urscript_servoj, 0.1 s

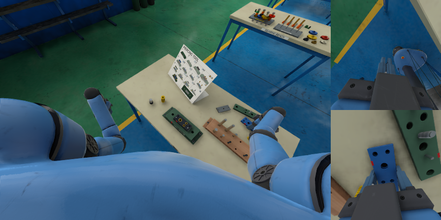R joints 43 41 38 0 -79 -88, 497 -603 15, 0 0 -100, 70 -71 0, 56. L joints 40 11 102 0 -112 -41, 395 479 101, 0 0 -100, -2 -100 0, 5. Torso joints 784. Base. Camera 94 10 831, 46 8 -88, 16 -99 0
servoj([0.7498, 0.7087, 0.6663, 0.0013, -1.3740, -1.5298]) # right
rq_move(104) # right
servoj([0.6962, 0.1835, 1.7750, -0.0019, -1.9594, -0.7130]) # left
rq_move(241) # left
set_torso([0.784])
set_base([0.000, 0.000, 0.0000])

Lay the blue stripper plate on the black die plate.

servoj([0.7374, 0.6629, 0.8151, 0.0008, -1.4733, -1.5172]) # right
rq_move(134) # right
servoj([0.7012, 0.1835, 1.7734, 0.0002, -1.9580, -0.7172]) # left
rq_move(235) # left
set_base([0.000, 0.000, -0.0002])
